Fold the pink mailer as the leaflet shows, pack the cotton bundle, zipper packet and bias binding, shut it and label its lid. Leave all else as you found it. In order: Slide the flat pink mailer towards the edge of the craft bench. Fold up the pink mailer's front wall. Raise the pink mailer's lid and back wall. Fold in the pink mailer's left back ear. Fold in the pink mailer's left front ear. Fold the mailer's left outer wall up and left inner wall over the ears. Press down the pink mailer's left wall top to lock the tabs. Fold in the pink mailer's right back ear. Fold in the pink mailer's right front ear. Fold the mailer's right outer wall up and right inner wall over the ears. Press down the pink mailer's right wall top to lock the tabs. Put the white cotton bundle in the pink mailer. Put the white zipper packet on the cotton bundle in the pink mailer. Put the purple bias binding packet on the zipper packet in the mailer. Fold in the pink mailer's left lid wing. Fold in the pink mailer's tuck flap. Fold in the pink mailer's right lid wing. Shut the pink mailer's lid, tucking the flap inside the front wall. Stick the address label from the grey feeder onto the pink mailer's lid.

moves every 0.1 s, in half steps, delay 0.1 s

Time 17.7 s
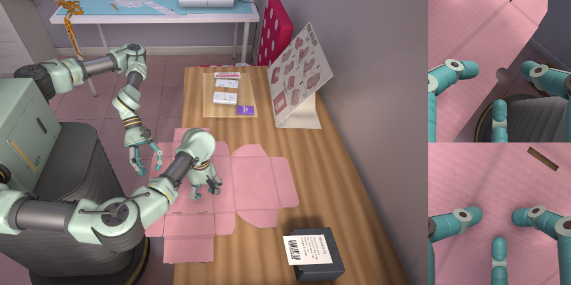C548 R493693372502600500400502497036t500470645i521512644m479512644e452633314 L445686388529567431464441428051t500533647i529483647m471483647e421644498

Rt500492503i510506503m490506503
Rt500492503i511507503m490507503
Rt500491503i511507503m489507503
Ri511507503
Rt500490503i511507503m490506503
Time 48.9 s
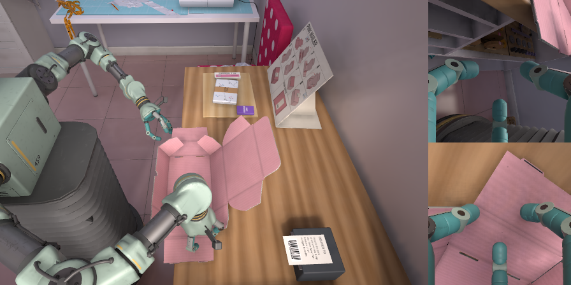C548 R495690331506600501401506491050t500468646i529517647m471517646e441629282 L451709452561544434529410467050t500533647i529484646m471483646e363648525

R554504507 L541526482497492497500
R539506528500500497500 L537510481
R521508544
R503508555
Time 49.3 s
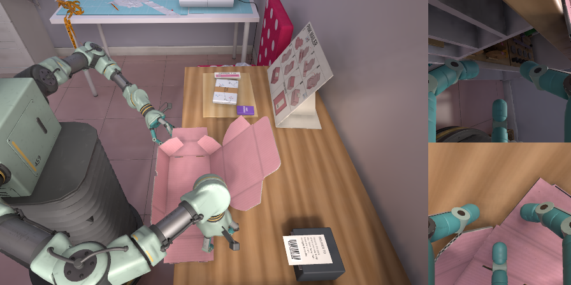C548 R505691332506600501401506492050t500467646i529517647m471517646e445630289 L457715450565541436529409472050t500533647i529484646m471483646e367657522

R495502556 L496496499
R489502551
R486504541
R488510524
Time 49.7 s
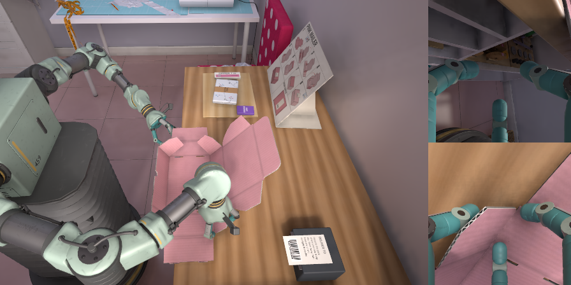C548 R505692343507600501401507491050t500468646i529517647m471517646e447631296 L457715450566541437529409471050t500533647i529484646m471483646e367657522

R491514511t500499500
R492520504
R492526501
R493528499i498502501m499501501
